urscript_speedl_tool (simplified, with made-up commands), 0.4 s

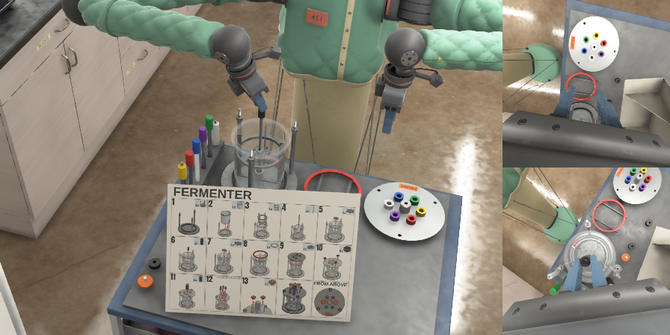R 46 1015 1321, 34 92 18, 47 0 -88, 17. L 355 1014 1255, 0 100 0, -33 0 -94, 41. Base. Camera 1304, 2 68 73, 100 -2 0

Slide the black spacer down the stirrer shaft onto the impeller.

right: speedl(in_tool([-0.011, -0.001, 0.022, 0.00, 0.00, 0.00]), a=5)
right: rq_move(255)
left: speedl(in_tool([0.000, 0.000, 0.000, 0.00, 0.00, 0.00]), a=5)
left: rq_move(160)
set_base([0.000, 0.000, 0.000])
